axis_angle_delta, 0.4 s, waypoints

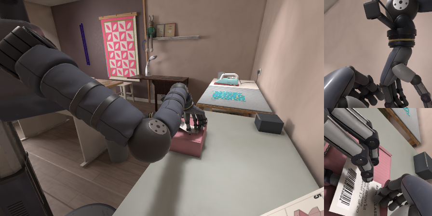R 579 -293 958, -2 -23 -97, 98 21 -7, 49, tips 15 15 124, 21 78 126, 4 79 126, -12 79 121, -28 82 109. L 570 -212 983, 46 -83 -32, -34 16 -93, 28, tips 16 -24 124, 21 -66 126, 4 -66 125, -13 -67 122, -28 -69 110. Base. Camera 87 -694 1316, 56 74 -37, 79 -61 -1

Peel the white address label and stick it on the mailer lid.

right position: -0.1 0.0 -0.8; rotation: -0.25 0.97 0.08 1.3; gripper: 5.3; thumb: 0.0 0.0 0.0; index: 0.2 0.9 0.0; middle: 0.0 0.0 0.0; ring: 0.0 0.1 0.0; little: 0.0 0.0 0.0
left position: -0.6 1.1 0.1; rotation: -0.44 0.90 0.07 0.2; gripper: 2.4; thumb: 0.0 -0.4 0.0; index: 0.0 0.1 0.0; middle: 0.0 0.1 0.0; ring: 0.0 0.1 0.0; little: 0.0 -0.1 0.0
base: 0.0 0.0 0.0
